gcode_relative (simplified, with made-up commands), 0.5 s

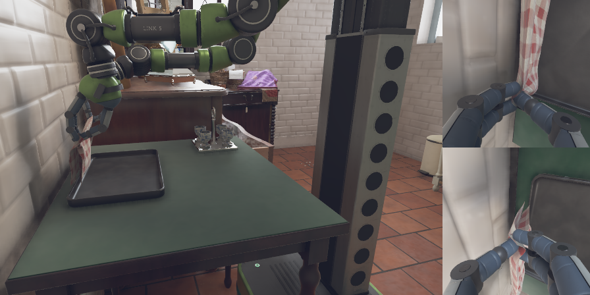R 714 -135 155, 39 31 -87, -88 -15 -45, 0, tips 0 -6 145, 12 4 147, -12 4 148. L 711 90 154, 50 0 -87, -87 0 -50, 0, tips 0 5 146, 12 -4 147, -12 -5 146. Base. Camera 567 803 320, -25 -92 -29, -96 26 0

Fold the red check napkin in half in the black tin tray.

T1 G91 G1 X-43.2 Y0.1 Z-39.7 A-1.9 B4.9 C1.3 S0.0
T2 G91 G1 X-43.1 Y0.3 Z-40.0 A-0.3 B2.6 C0.0 S0.0
